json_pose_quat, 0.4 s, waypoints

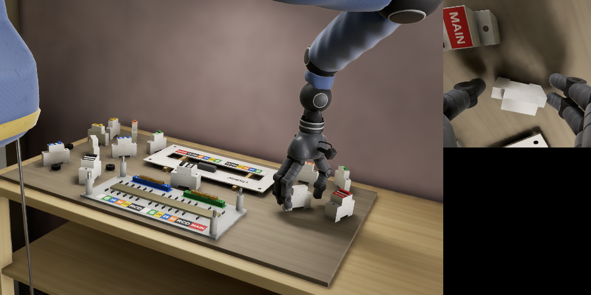R 688 -558 52, 0 0 -100, -81 59 0, 90, tips 0 -57 176, 15 55 178, -15 55 178. Base. Camera -533 -772 598, 89 32 -33, 37 -93 8
{"arm": {"position": [0.688, -0.558, 0.052], "rotation": [0.001, 0.455, -0.890, 0.001], "gripper": 0.090, "thumb": [0.000, -0.057, 0.176], "index": [0.015, 0.055, 0.178], "middle": [-0.015, 0.055, 0.178]}, "base": [0.000, 0.000, 0.000]}

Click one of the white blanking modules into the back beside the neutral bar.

{"arm": {"position": [0.688, -0.557, 0.051], "gripper": 0.059, "thumb": [0.000, -0.033, 0.176], "middle": [-0.015, 0.033, 0.176]}}
